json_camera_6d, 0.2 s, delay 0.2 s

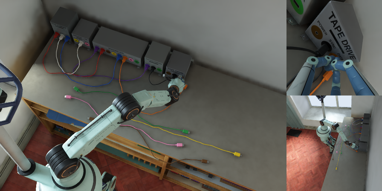R 224 -106 1871, 32 -47 82, 91 -10 -41, 4, tips 0 -4 141, -16 -9 124, 5 5 137. Base. Camera 2512, 0 -43 -90
{"arm": {"position": [0.224, -0.106, 1.871], "rotation": [-0.279, -0.876, -0.395, 0.905, -0.102, -0.412], "gripper": 0.004, "thumb": [0.000, -0.004, 0.141], "index": [-0.016, -0.009, 0.124], "middle": [0.005, 0.005, 0.137]}, "base": [0.000, 0.000, 0.000]}

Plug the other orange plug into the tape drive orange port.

{"arm": {"position": [0.224, -0.107, 1.869], "rotation": [-0.281, -0.874, -0.397, 0.904, -0.102, -0.415], "gripper": 0.010, "thumb": [0.000, -0.014, 0.147], "index": [0.011, 0.006, 0.147], "middle": [-0.008, 0.010, 0.146]}, "base": [-0.001, 0.000, -0.001]}
